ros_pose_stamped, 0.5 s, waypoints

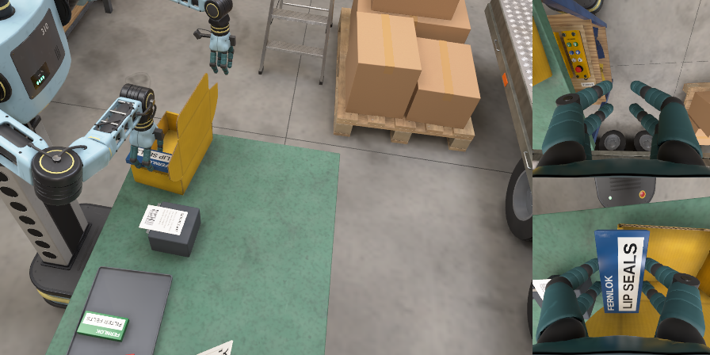R 374 -50 131, -1 -1 -100, 7 100 -1, 52, tips 19 -33 131, 19 35 131, -19 35 131, -19 -34 131. L 491 385 142, 5 -5 -100, 7 100 -5, 23, tips 19 20 131, 19 -19 131, -19 -19 131, -19 20 131. Base. Camera 789 -852 1135, -6 62 -78, 99 16 6
right_pose: {position: {x: 0.3742, y: -0.0505, z: 0.1312}, orientation: {x: -0.036, y: -0.999, z: 0.004, w: 0.004}}
right_gripper: {position: 0.0521}
right_thumb: {thumb_x: 0.0186, thumb_y: -0.0332, thumb_z: 0.1306}
right_index: {index_x: 0.0186, index_y: 0.0351, index_z: 0.1310}
right_middle: {middle_x: -0.0186, middle_y: 0.0348, middle_z: 0.1309}
right_ring: {ring_x: -0.0186, ring_y: -0.0338, ring_z: 0.1308}
left_pose: {position: {x: 0.4915, y: 0.3849, z: 0.1415}, orientation: {x: 0.034, y: 0.999, z: -0.026, w: 0.026}}
left_gripper: {position: 0.0228}
left_thumb: {thumb_x: 0.0185, thumb_y: 0.0196, thumb_z: 0.1311}
left_index: {index_x: 0.0186, index_y: -0.0194, index_z: 0.1308}
left_middle: {middle_x: -0.0186, middle_y: -0.0193, middle_z: 0.1309}
left_ring: {ring_x: -0.0186, ring_y: 0.0198, ring_z: 0.1313}
base: {forward: 0.0000, left: 0.0000, turn_left: 0.000}

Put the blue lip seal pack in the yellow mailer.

right_pose: {position: {x: 0.3975, y: 0.0598, z: 0.0954}, orientation: {x: -0.064, y: -0.998, z: -0.001, w: 0.001}}
right_gripper: {position: 0.0374}
right_thumb: {thumb_x: 0.0185, thumb_y: -0.0193, thumb_z: 0.1277}
right_index: {index_x: 0.0186, index_y: 0.0121, index_z: 0.1261}
right_middle: {middle_x: -0.0186, middle_y: 0.0127, middle_z: 0.1261}
right_ring: {ring_x: -0.0186, ring_y: -0.0129, ring_z: 0.1261}
left_pose: {position: {x: 0.4914, y: 0.3850, z: 0.1415}, orientation: {x: 0.034, y: 0.999, z: -0.026, w: 0.027}}
left_thumb: {thumb_x: 0.0185, thumb_y: 0.0203, thumb_z: 0.1312}
left_middle: {middle_x: -0.0186, middle_y: -0.0193, middle_z: 0.1308}
left_ring: {ring_x: -0.0186, ring_y: 0.0199, ring_z: 0.1307}
